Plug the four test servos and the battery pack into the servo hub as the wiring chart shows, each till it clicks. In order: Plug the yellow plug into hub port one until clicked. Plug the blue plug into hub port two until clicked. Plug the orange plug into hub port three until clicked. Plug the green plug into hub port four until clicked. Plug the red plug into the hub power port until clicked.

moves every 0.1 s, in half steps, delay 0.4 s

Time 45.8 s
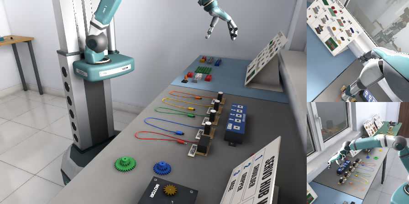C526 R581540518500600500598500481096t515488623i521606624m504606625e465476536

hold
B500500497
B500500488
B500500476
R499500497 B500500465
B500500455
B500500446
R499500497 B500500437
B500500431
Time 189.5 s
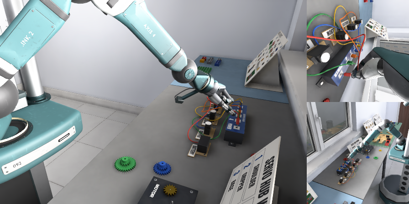C526 R569585414563570466549499587000t513541626i517549625m506545562e460489386

R500504500
hold
hold
hold
hold
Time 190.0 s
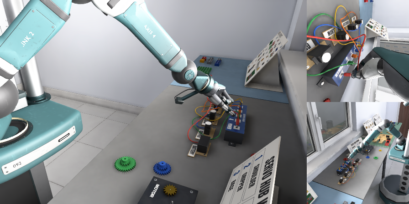C526 R569586414563570466549499587000t513541626i517549625m506545562e460489386

hold
hold
R500500500
hold
R501500501
hold
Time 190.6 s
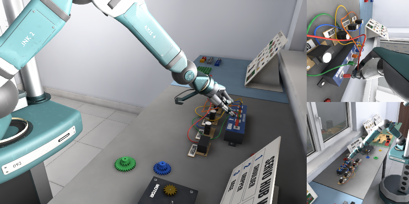C526 R569586414563570466549499587000t513541626i517549625m506545562e460490386

R503500503500498500500
hold
R500500503
R500500503
hold
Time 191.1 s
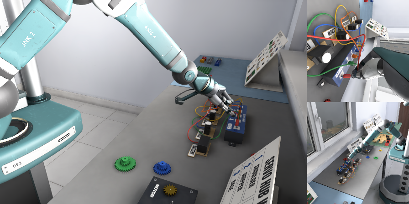C526 R569586415563570466549499587000t513541626i517549625m506545562e460490386

R501500501
hold
hold
hold
hold
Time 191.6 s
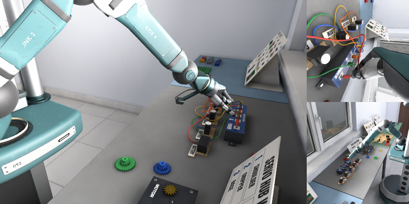C526 R569586415563570466548499588000t513541626i517549625m506545562e461490386

hold
R499498499
hold
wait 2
R501498499
hold
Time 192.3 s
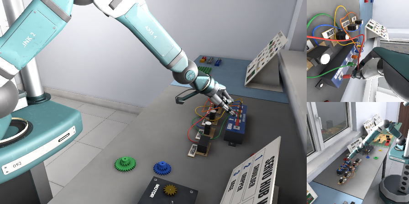C526 R569586415563570466548499588000t513541626i517549625m506545562e461490386

R499500499
hold
hold
hold
R500500500500500500500
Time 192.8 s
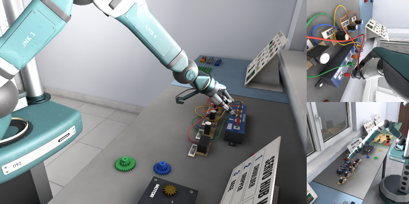C526 R569586415563570466548499587000t513541626i517549625m506545562e460490386

hold
R499500499
R497498497
R499498496
hold
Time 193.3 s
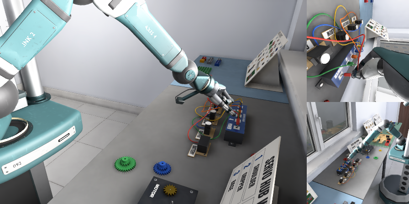C526 R569586415563570466548499587000t513541626i517549625m506545562e460490386

R499500499
R499500499
R499500499500500500500
R500500497
hold
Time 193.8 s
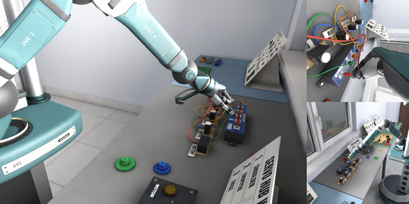C526 R569586415563569466549499587000t513541626i517549625m506545562e460490386

hold
hold
hold
R499500499
hold
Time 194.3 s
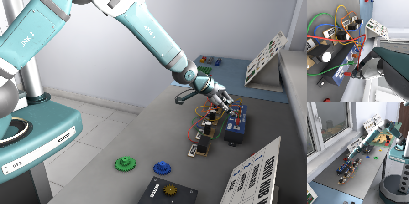C526 R569586414563569466549499587000t513541626i517549625m506545562e460490386

R499500499
R497500497
hold
R499498499500500500500
R499500499
R499500499
R500500497
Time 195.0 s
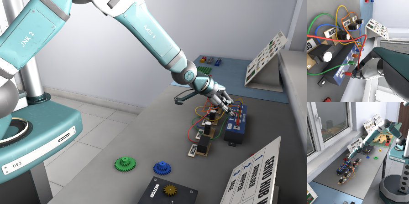C526 R568586414563569465549499587000t513541626i517549625m506545562e460489386

hold
hold
hold
hold
R499498499
hold
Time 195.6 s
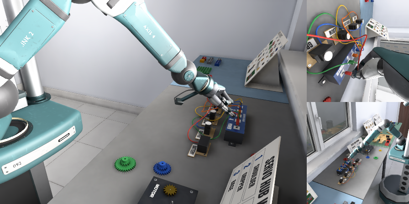C526 R568586413563569465549499587000t513541626i517549625m506545562e460489385

hold
R499500499
hold
R499498499
hold
hold
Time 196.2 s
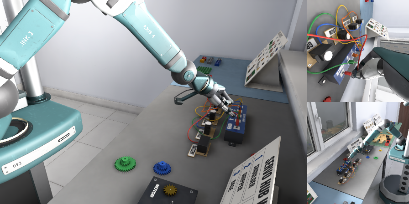C526 R568586413563569465549499587000t513541626i517549625m506545562e460489385

hold
hold
hold
hold
hold
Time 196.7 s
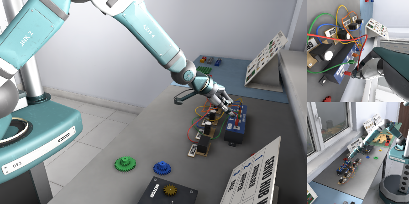C526 R568586413563569465549499587000t513541626i517549625m506545562e459489385

hold
hold
hold
hold
hold
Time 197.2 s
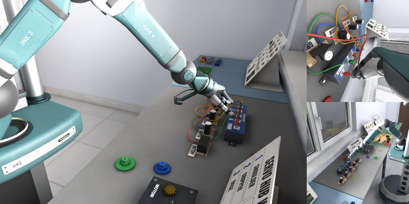C526 R568586413563569465549499587000t513541626i517549625m506545562e459489385

hold
hold
hold
hold
hold
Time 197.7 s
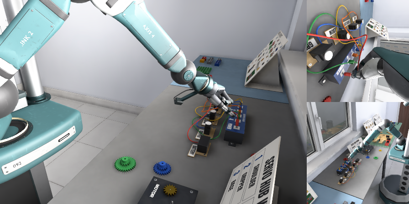C526 R568586413563569465549499587000t513541626i517549625m506545562e459489385

R500500500
hold
R501500501
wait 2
R499500501
R500500503
hold
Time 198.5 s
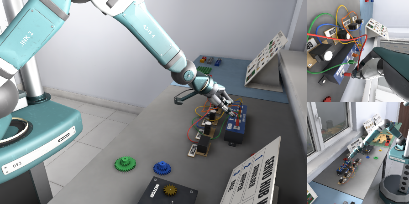C526 R568586413563569465549499587000t513541626i517549625m506545562e460489385

hold
hold
hold
hold
R501498501
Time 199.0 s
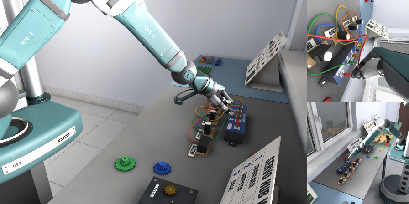C526 R568586414563569465549499587000t513541626i517549625m506545562e460489385

hold
R503500500
hold
hold
hold
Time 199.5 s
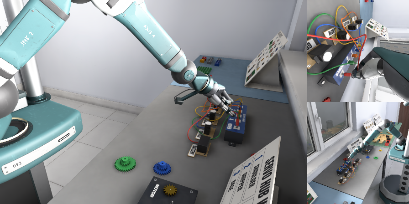C526 R568586414563569465549499587000t513541626i517549625m506545562e460489386

hold
hold
R500502500
hold
hold
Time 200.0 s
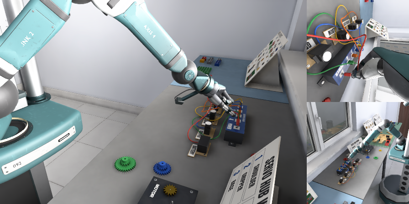C526 R569586414563569465549499587000t513541626i517549625m506545562e460489386

hold
hold
R499500501
hold
hold
hold
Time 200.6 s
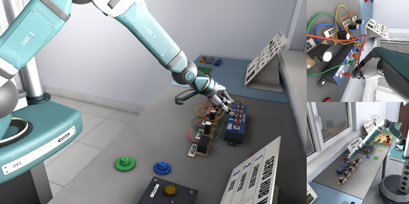C526 R569586414563569465549499587000t513541626i517549625m506545562e460489386

R499502499
hold
hold
hold
hold
hold
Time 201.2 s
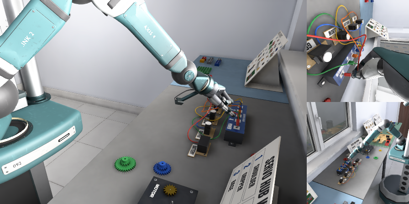C526 R568586414563569465549499587000t513541626i517549625m506545562e460489386

hold
R500498500
R501496501
R503492500
R503492500
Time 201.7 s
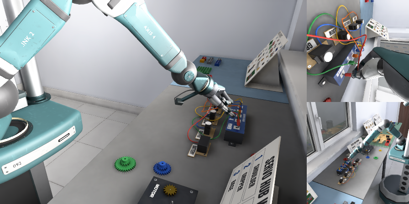C526 R568586414563569465549499587000t513541626i517549625m506545562e460489386

R506496500
R510498502
R511500501
R510500499
R510500499
